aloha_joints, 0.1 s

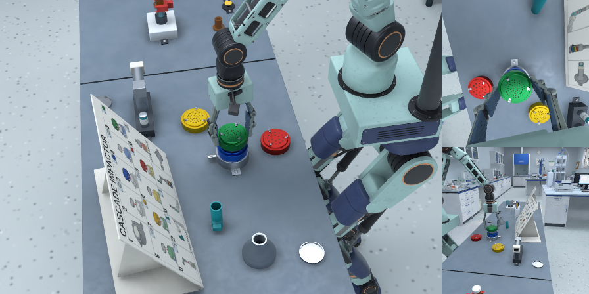R joints -24 17 -13 126 6 38 85, 399 78 894, 0 0 -100, 98 20 0, 78. Torso joints 321. Base. Camera 552 1170 2068, -7 -66 -74, -99 15 -3
[-0.419, 0.302, -0.231, 2.191, 0.105, 0.661, 1.483, 0.57, 0.321, 0.000, 0.000, 0.000]

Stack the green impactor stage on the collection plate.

[-0.416, 0.306, -0.231, 2.192, 0.107, 0.656, 1.479, 0.50, 0.321, 0.000, 0.000, 0.000]
